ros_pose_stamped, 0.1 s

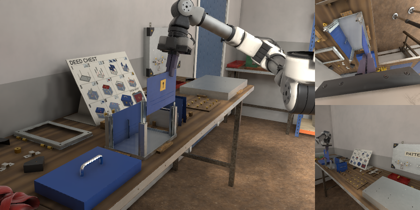R 672 -48 262, 1 33 -94, -100 1 -1, 2. Base. Camera 224 868 445, 45 -84 -28, -88 -48 2
pose: {position: {x: 0.6721, y: -0.0484, z: 0.2616}, orientation: {x: -0.694, y: 0.700, z: 0.114, w: 0.124}}
gripper: {position: 0.0019}
base: {forward: 0.0000, left: 0.0000, turn_left: 0.000}

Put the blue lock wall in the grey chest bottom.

pose: {position: {x: 0.6778, y: -0.0507, z: 0.2506}, orientation: {x: -0.693, y: 0.700, z: 0.120, w: 0.125}}
gripper: {position: 0.0000}
base: {forward: 0.0000, left: -0.0001, turn_left: 0.000}
